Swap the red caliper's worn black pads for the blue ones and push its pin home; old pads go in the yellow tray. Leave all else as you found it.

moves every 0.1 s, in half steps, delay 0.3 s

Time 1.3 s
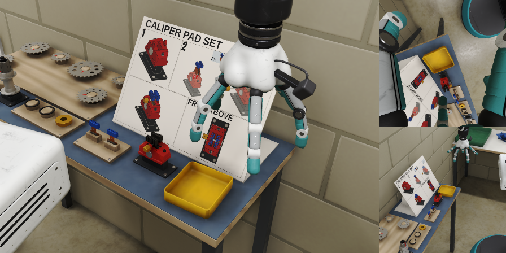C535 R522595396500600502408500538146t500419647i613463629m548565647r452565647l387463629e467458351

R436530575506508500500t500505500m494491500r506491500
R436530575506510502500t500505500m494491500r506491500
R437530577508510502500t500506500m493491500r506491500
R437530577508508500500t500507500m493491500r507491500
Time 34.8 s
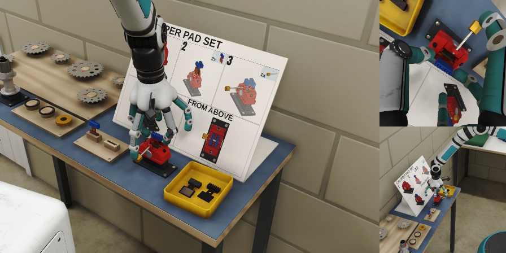C535 R485641452508600501438504578075t500466645i582473647m517524644r457560647l429477647e462505383

Rt500501500
hold
hold
R499476498
R496458501500506500500
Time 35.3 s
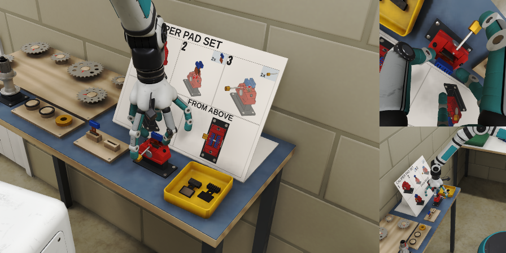C535 R485641452508600501438504578074t500469647i582473647m518525647r457560647l429477647e462505383

R479462508502540501500
R458482515505574504500
R451492519505590504500
R455496518505592504500
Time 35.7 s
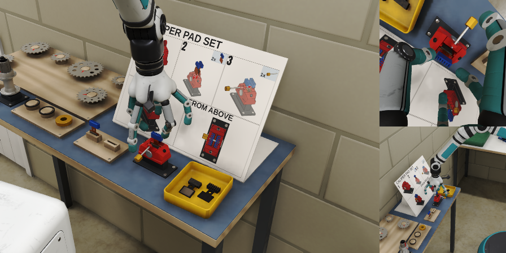C535 R481635454507600500454503589074t500469647i582473647m518525647r457560647l429477647e461501382

R458498517506592502500
R460500515506594502500
R460500515505594504500
R463500514505592504500
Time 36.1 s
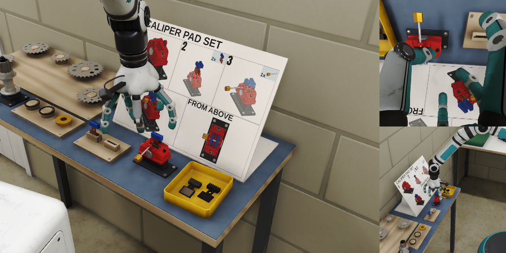C535 R473635458506600500512499599074t500469647i582473647m518525647r457560647l429477647e456503383

R463498514506592502500
R463498514506594502500
R463498514503594503500
R462498516503592503500
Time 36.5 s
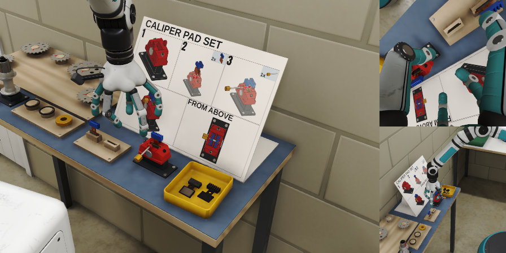C535 R464635461504600500573497569074t500469647i582473647m518525647r457560647l429477647e452505385

R462500516503592503500
R460498515503592503500
R458498515503594503500
R458500517501594502500
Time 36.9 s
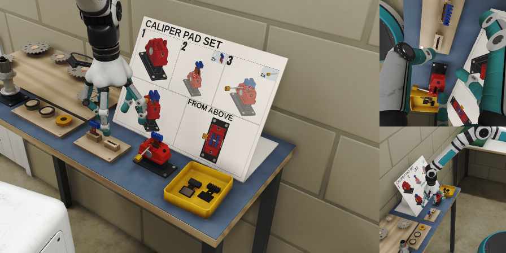C535 R456635465503600500600497506074t500469647i582473647m518525647r457560647l429477647e448508386

R456508516501592502500
R458514517501586502500
R469526512501560502500
R484532506502530501500
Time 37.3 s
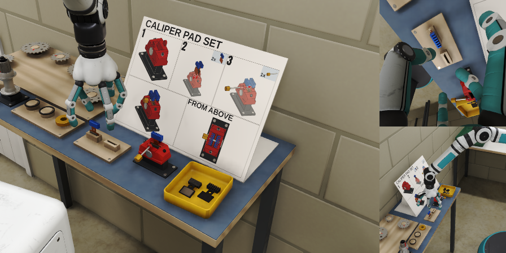C535 R446636469501600500581499441074t500469647i582473647m518525647r457560647l429477647e443512388

R494524498500512500500
hold
hold
hold
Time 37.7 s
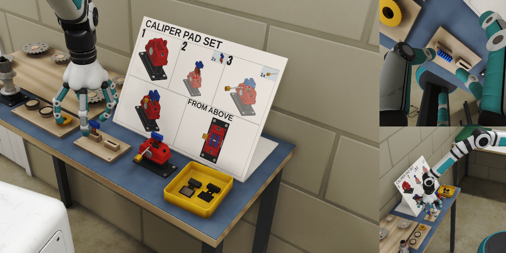C535 R441642471500600500560499420074t500469647i582473647m518525647r457560647l429477647e441518389

hold
hold
R502510499
R502524501502500501500
R501530498
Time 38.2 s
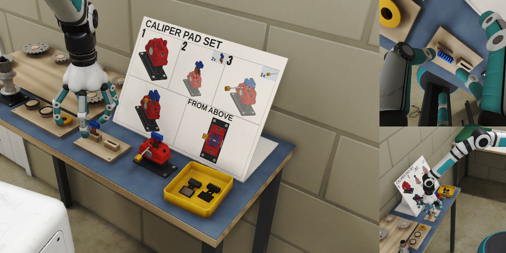C535 R441642471500600500560500420074t500469647i582473647m518525647r457560647l429477647e441518389

R501526498
R501514498
hold
hold
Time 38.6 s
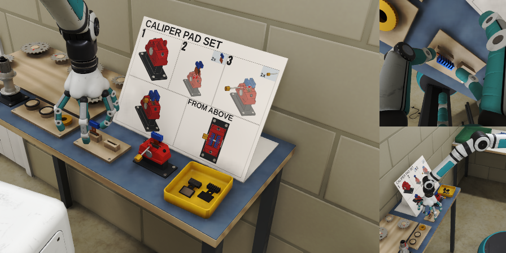C535 R441648472500600500560500420074t500469647i582473647m518525647r457560647l429477647e441523390

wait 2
Rt500508500m496494500
hold
Rm496494500
hold
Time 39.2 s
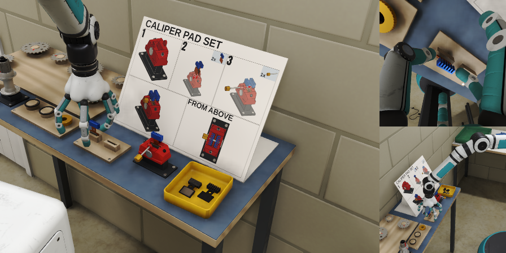C535 R441649472500600500560500420069t500473647i582473647m516523647r457560647l429477647e441523390

Rt500501500
Rm498498500
Rt500502500m498497499
Rm497497499
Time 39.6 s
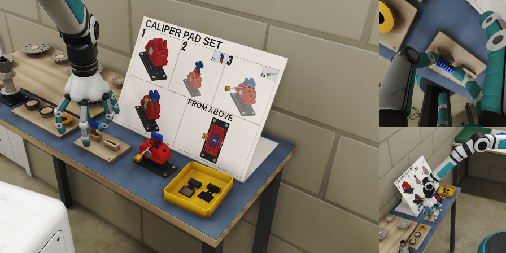C535 R441649472500600500560500420064t500477647i582473647m514519647r457560647l429477647e441523390

Rt500503499m497496498
Rm497496497
Rt500503498m498495497
hold
R501494496
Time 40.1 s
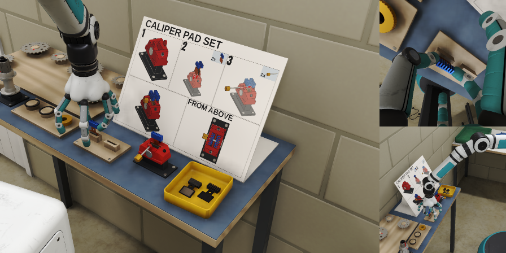C535 R441649472500600500560500420063t500478647i582473647m513519647r457560647l429477647e441523390

R501474496
R501452498500496500500
R503432497500480500500
R506426493500460500500
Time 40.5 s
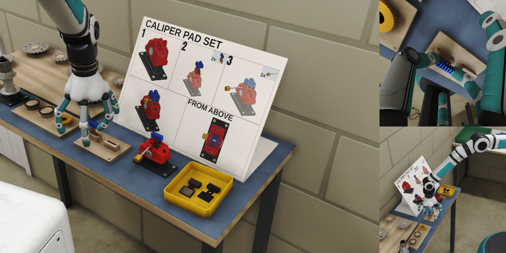C535 R441648471500600500560500420063t500478646i582473647m513518646r457560647l429477647e441521390

R515432490500438500500
R525446485498418499500
R535462479498410499500
R540476476500408500500
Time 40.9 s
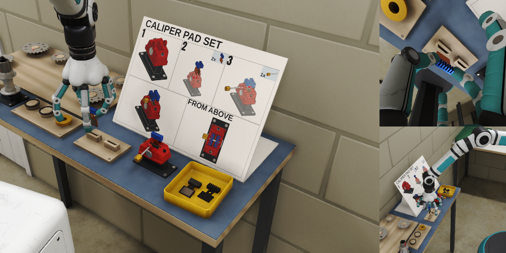C535 R442634471500600501575500434063t500478646i582473647m513518646r457560647l429477647e442510387

R543486475500408500500
R543492475498408499500
R541496473498408499500
R543496475500408500500
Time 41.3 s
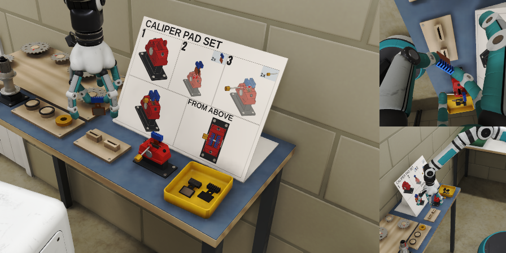C535 R451627466500600501600500503063t500478646i582473647m513518646r457560647l429477647e446503384

R541496475500408500500
R541498475498410499500
R541496475498410499500
R543498475498408499500
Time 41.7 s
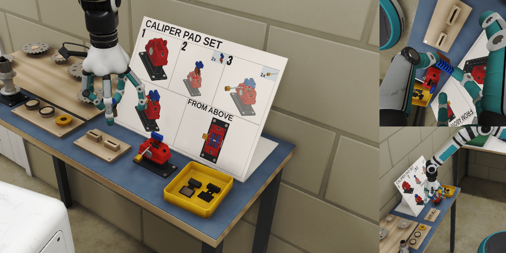C535 R458627462500600500581500559063t500478646i582473647m513518646r457560647l429477647e450499383

R545498474500408500500
R545496474499408502500
R548494472498408501500
R548498471498410499500
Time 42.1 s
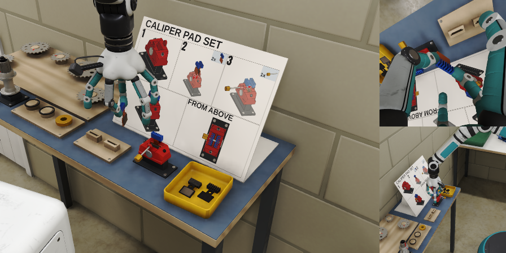C535 R468627456501600500518500598063t500478646i582473647m513518646r457560647l429477647e455497381

R549508469500418500500
R548520472500430500500
R530530482500458500500
R511534491
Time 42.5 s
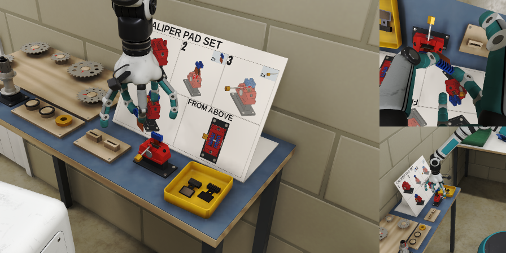C535 R477627451500600499461501592063t500478646i582473647m512518646r457560647l429477647e460495379

R501522496
hold
hold
hold
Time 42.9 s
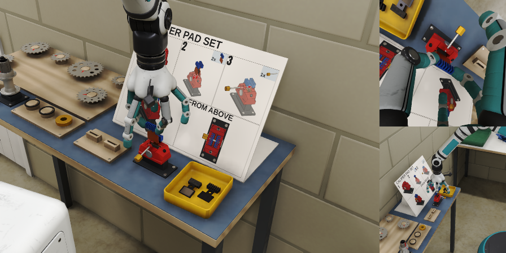C535 R482634449500600499439501579063t500478646i582473647m512518646r457560647l429477647e463498380

hold
R502500499498498501500
R502502499495498503500
R502502499
R501504498
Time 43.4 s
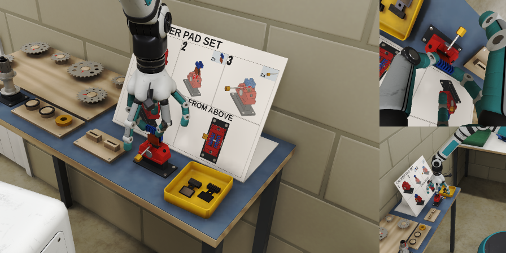C535 R482634448500600498438501579063t500478646i582473647m512518646r457560647l429477647e463499380

R501504498
R501506498
R501508498
R501510496
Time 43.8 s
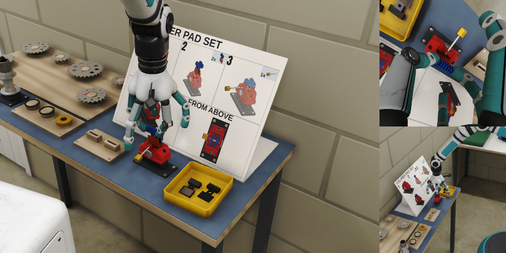C535 R483635449499600497438502579063t500478646i582473647m512518646r457560647l429477647e463500381

R501512496
R501512498
R501512498
R501512496
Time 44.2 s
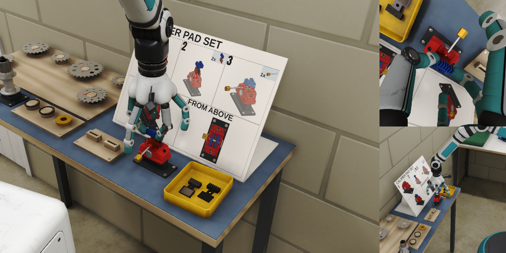C535 R483637449499600497438502579063t500478646i582473647m512518646r457560647l429477647e463502381

R501510496
R501506498
R501502498
hold
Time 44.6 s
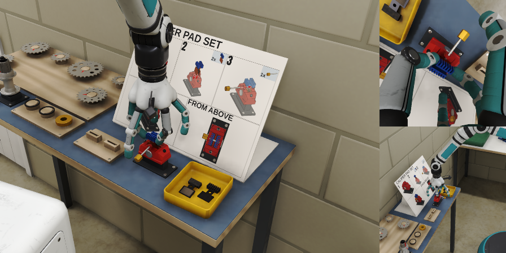C535 R482640448499600497438502579063t500478646i582473647m512518646r457560647l429477647e464504382

hold
Rt500489498m504505499r509487501
Rt500491497
Rt500491497m504506499r509487501
